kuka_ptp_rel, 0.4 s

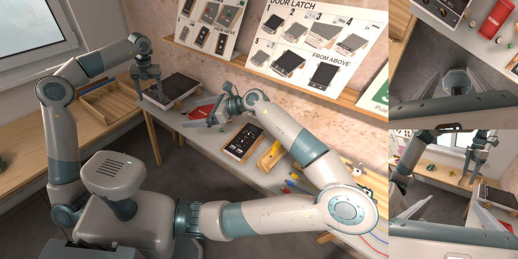R joints 11 128 23 118 1 51 -49, 405 -181 1177, 28 82 -50, 95 -32 0, 128. L joints 146 7 -123 66 -32 98 -129, 567 41 1121, 0 0 -100, 9 -100 0, 85. Torso joints 446. Base. Camera -136 -237 1654, 69 6 -72, 9 -100 0

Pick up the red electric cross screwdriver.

R: PTP_REL {A1 0.17, A2 0.04, A3 0.02, A4 0.09, A5 0.02, A6 -0.03, A7 0.09}
L: PTP_REL {A1 0.15, A2 0.13, A3 0.02, A4 0.24, A5 0.02, A6 -0.07, A7 0.08}
L: GRIP(84.8)
SET_base({forward 36.4, left -74.3, turn_left -14.13})
